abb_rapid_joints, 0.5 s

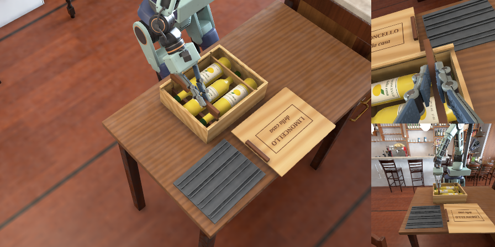R joints 30 28 -29 132 -78 -48 -145, 420 -293 142, 70 -1 -71, -2 -100 0, 10. Torso joints 368. Base. Camera 972 -900 1287, -39 37 -85, 68 73 1
MoveAbsJ [30.0,28.5,-29.3,132.5,-77.6,-47.9,-144.6], vmax, fine, tool0;
g_MoveTo 10.4;
Set_torso [368.0];
Set_base [0.0,0.0,0.0];

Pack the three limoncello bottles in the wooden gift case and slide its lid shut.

MoveAbsJ [29.4,29.7,-28.9,132.7,-75.7,-47.0,-145.8], vmax, fine, tool0;
g_MoveTo 0.0;
Set_base [-0.1,-0.1,0.0];
